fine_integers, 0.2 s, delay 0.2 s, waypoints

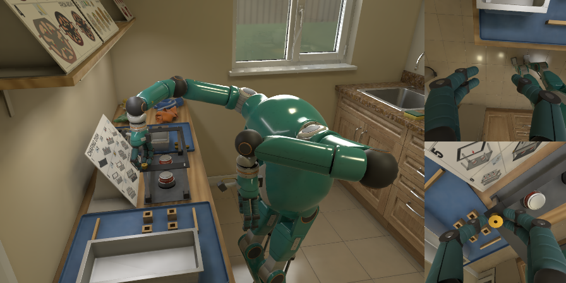R 558 -112 188, 0 1 -100, -72 -69 0, 28, tips 0 -24 146, 12 22 146, -12 22 146. L 360 342 199, 1 1 -100, -25 -97 -1, 57, tips 0 38 145, 12 -37 147, -12 -37 147. Base. Camera 722 940 775, -36 -83 -43, -91 41 -1
55801,-11218,18788,-28832,12334,19,2832,0,-2351,14585,1151,2169,14625,-1152,2213,14639,35999,34236,19947,-31043,3897,-58,5718,0,3755,14536,1151,-3685,14677,-1152,-3661,14692,0,0,0

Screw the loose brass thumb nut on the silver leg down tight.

55649,-11188,18782,-31262,-1469,1,2832,0,-2305,14580,1151,2267,14625,-1152,2311,14639,36026,34196,19951,-31044,3895,-53,5759,0,3776,14538,1151,-3761,14679,-1152,-3794,14695,-18,2,7
